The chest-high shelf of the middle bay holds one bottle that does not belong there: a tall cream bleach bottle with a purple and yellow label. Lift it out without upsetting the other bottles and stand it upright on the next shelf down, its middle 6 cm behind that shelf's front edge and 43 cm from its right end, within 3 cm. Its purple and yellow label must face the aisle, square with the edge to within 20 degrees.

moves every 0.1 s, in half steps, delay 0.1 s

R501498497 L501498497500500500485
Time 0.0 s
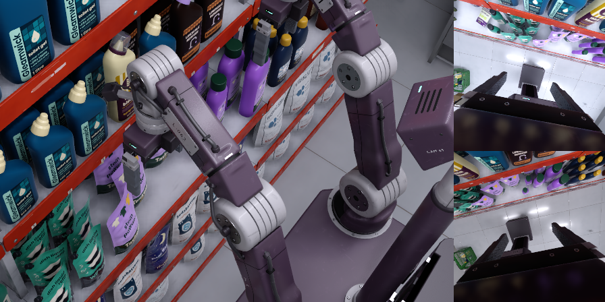C557 R555757485500600500559500581110e589723444 L497760407500600500559500581110e535722366

L503502512504500505500
L502506534509500511500
L503510560513500518500
L504514582519500527500
L504516597523500531500
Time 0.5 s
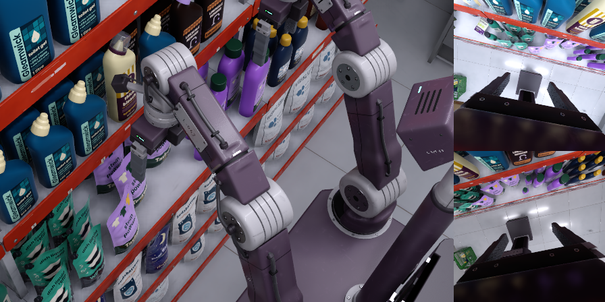C557 R554757485500600500559500581110e589723444 L497763421485598510559501581095e539721366

L506516601525500532500
L502516602525500532500
L499516601525502532500
L495516601525502532500
L491516603527500532500
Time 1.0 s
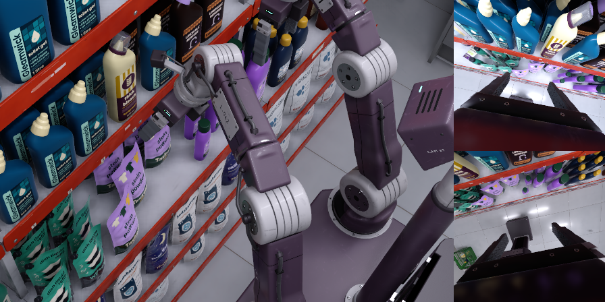C557 R555757485500600500559500581110e589723444 L497767448458586529558501581095e545721368

L483516600527500532500
L476516594525502532500
L473514576521502528500
L472512554516502521500
L478506529512502512500
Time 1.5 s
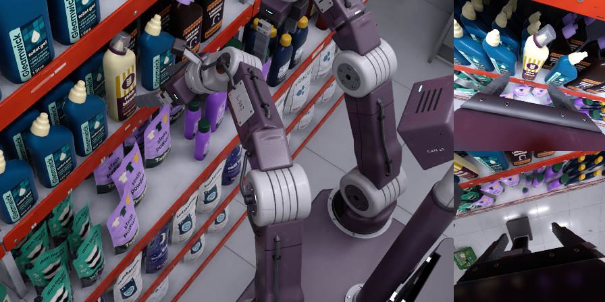C557 R555757486500600500559500581110e589723444 L491771467441570541558501581095e546724377

L489500509507502506500
hold
hold
hold
hold
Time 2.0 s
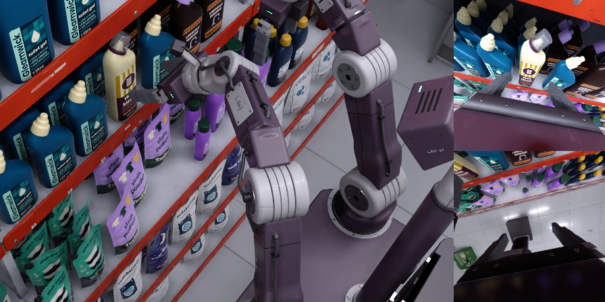C557 R555757485500600500559500581110e589723444 L490772469440567544559500581095e546724377

hold
L500498496
L499498494
hold
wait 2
L483506510502500505500
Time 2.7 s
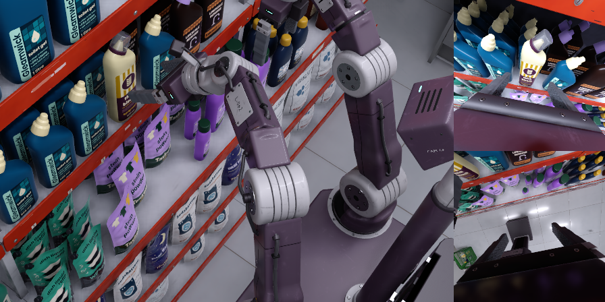C557 R555757485500600500559500581110e589723444 L489772468440567544559500581095e546724376

L460514524507500510500
L443520534510498513500
L437522541511500515500
L441518540510500513500
L449514534509500509500
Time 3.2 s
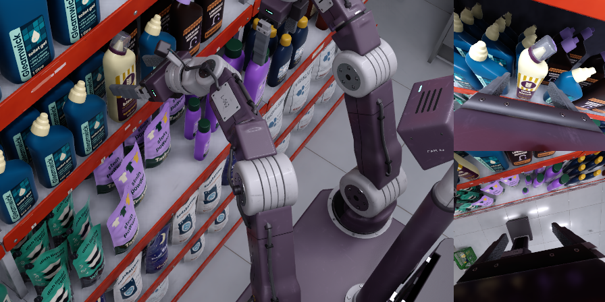C557 R554757486500600500559500581110e589723444 L475777478433557548559500581095e541729385

L459508527505500506500
L471504519
L484500509
hold
hold
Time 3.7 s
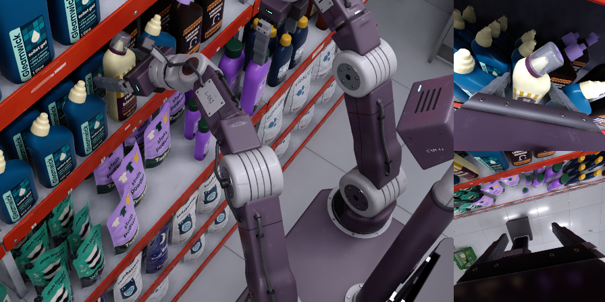C557 R555757485500600500559500581110e589723444 L469779482432555549559500581095e538734389

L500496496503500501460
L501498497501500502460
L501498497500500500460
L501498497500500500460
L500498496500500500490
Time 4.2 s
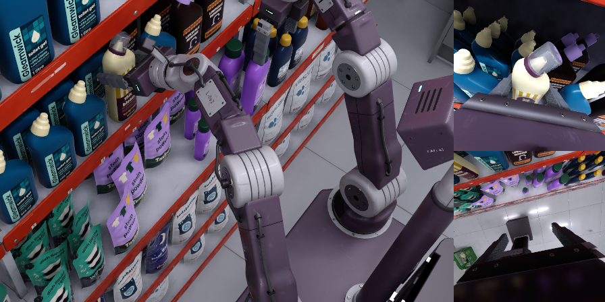C557 R555757485500600500559500581110e589723444 L469778482432554549559501581072e538734389

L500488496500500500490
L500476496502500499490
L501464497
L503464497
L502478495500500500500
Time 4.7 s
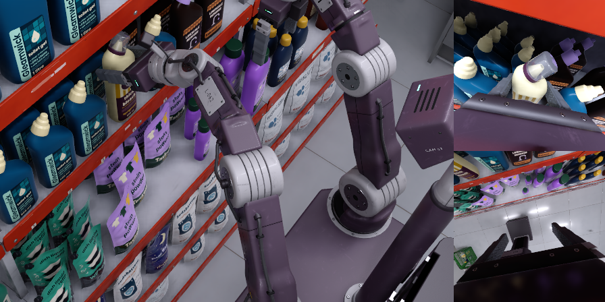C557 R555757485500600500559500581110e589723444 L470773482432554549559500581075e538733389

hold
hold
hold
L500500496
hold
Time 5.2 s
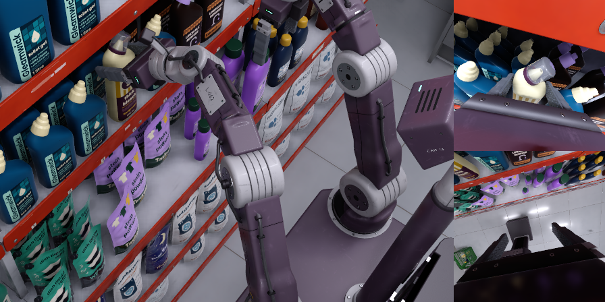C557 R555757485500600500559500581110e589723444 L469772482432555549559500581078e538733389

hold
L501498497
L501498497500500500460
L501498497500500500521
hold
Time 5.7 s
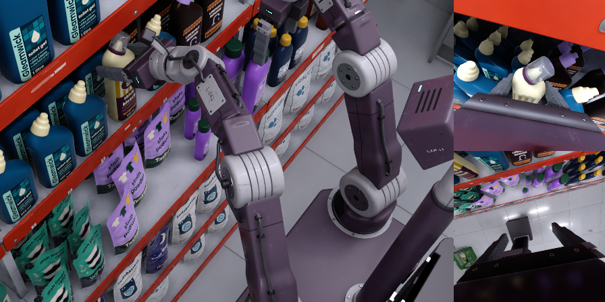C557 R555757485500600500559500581110e589723444 L469772482432555549558501581074e538733389

hold
hold
hold
L500508496
L500520496
L501526497
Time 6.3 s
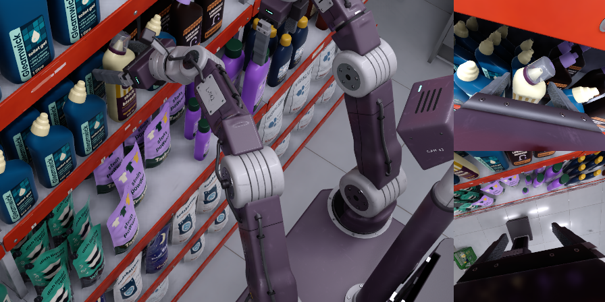C557 R555757485500600500559500581110e589723444 L469774482432555549558500581095e538733389

L501526497
L501518497
hold
hold
L502498495502500499460
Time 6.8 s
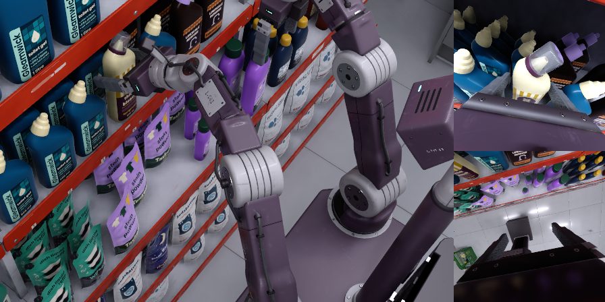C557 R555757485500600500559500581110e589723444 L469779482432555549559500581095e538734389

L500498496502500499460
L501498497500500500460
L501498497500500500460
L501498497500500500490
L500498496500500500490
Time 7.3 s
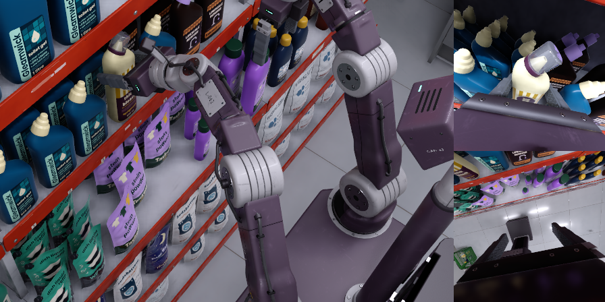C557 R555757485500600500559500581110e589723444 L470778482432554549558500581072e538733389

L500498496500500500490
L500490496
L500478496
L501466497
L503462497
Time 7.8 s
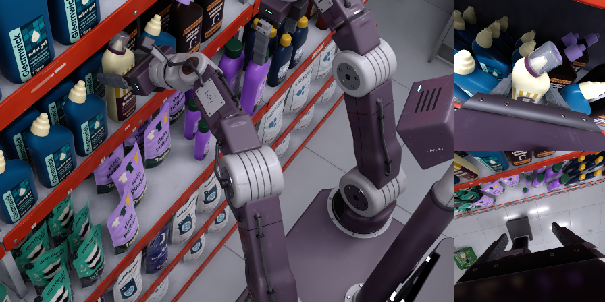C557 R554757486500600500559500581110e589723444 L469776482432555548558500581072e538733389

L505470496
L503482497
hold
hold
hold
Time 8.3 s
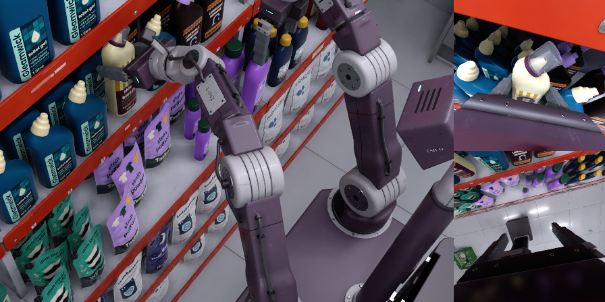C557 R555757486500600500559500581110e589723444 L469772482432555549558500581072e538733389

L523494479
L548494461
L570494447
L579502443
L574524454
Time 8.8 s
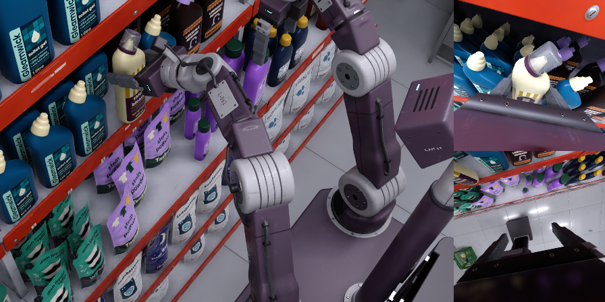C557 R555757485500600500559500581110e589723444 L482773474432554549559500581072e545725379

L562550472
L548580494
L537600510
L531608519
L527608521
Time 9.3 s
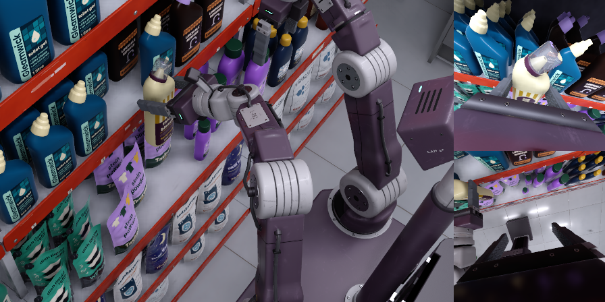C557 R554757485500600500559500581110e589723444 L493791472432554549558500581073e548728384

L522608521
L522610519
L518610516
L515610513
L510610507
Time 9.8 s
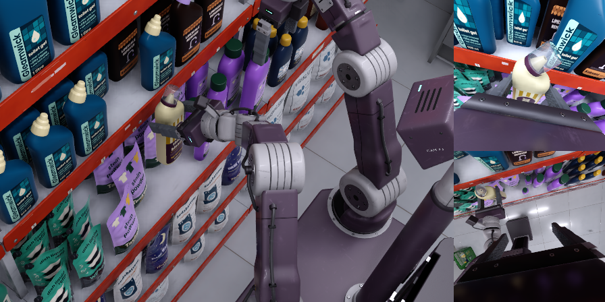C557 R555757486500600500559500581110e589723444 L498824479432554549558500581072e549742400

L505610502
L496610502
L488608503
L488596503
L490580502
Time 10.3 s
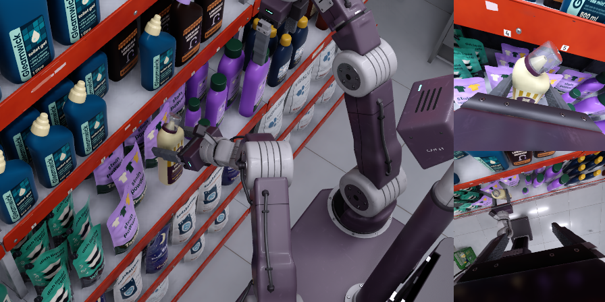C557 R555757486500600500559500581110e589723444 L498851481432555549558500581072e547763412

L495558498
L498540496
L500526496
L500518496
L501508497
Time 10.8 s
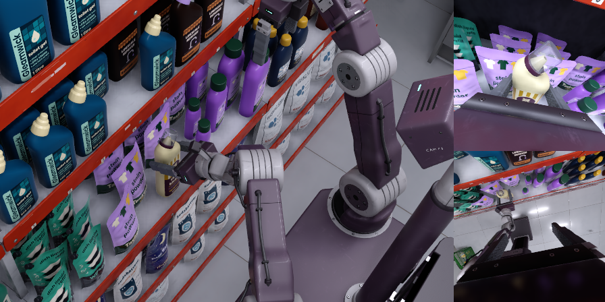C557 R555757485500600500559500581110e589723444 L497864482432555549559500581072e547773415

hold
hold
hold
L498504496501502497528
hold
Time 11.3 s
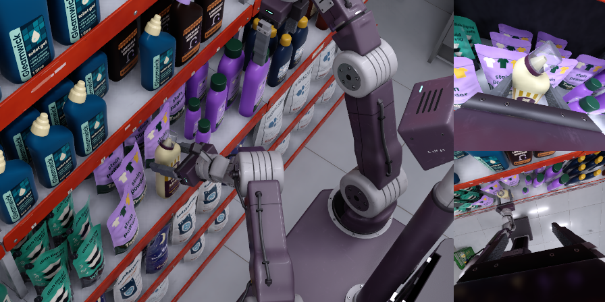C557 R555757485500600500559500581110e589723444 L497865482432554549559501581072e546773415

L499504498
L499504498500500500500
L502498495
L517486484497500497500
L535474471494500492500
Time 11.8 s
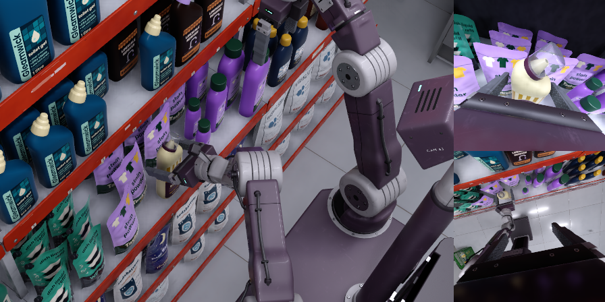C557 R555757486500600500559500581110e589723444 L498865481433555549559500581100e547772415

L555464460492500488500
L564456452490498487500
L569454447489498485500
L567454448489498485500
L557462455490500487500
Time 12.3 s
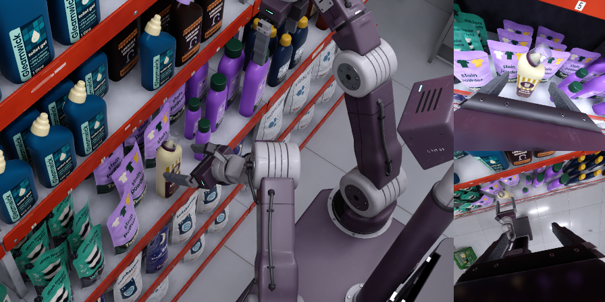C557 R555757485500600500559500581110e589723444 L514854470440566544559500581100e554753408

L544472465491500491500
L525484478
L509494490498498496500
L501498497
hold
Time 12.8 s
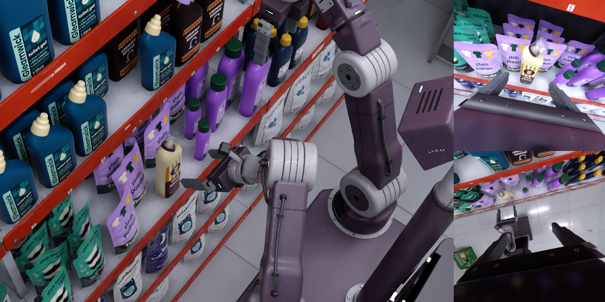C557 R555757485500600500559500581110e589723444 L520850465443571542559500581100e557747404

hold
hold
hold
hold
hold
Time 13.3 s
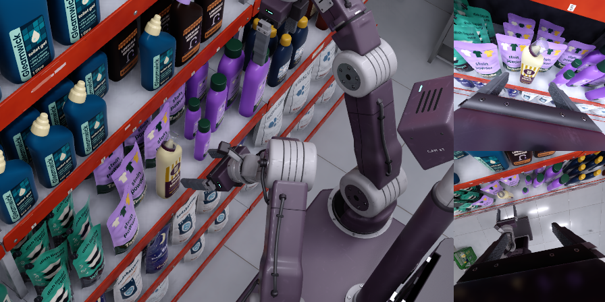C557 R555757485500600500559500581110e589723444 L520850465443571542559500581100e557747404

hold
hold
hold
hold
hold
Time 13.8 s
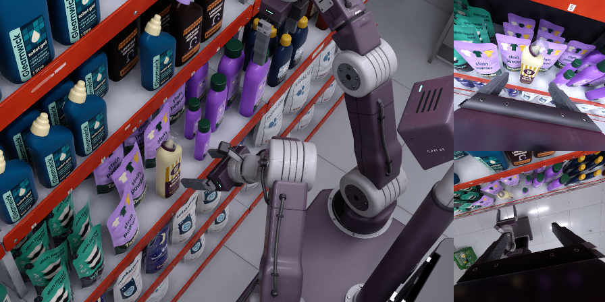C557 R555757485500600500559500581110e589723444 L520850465443571542559500581100e557747404

done
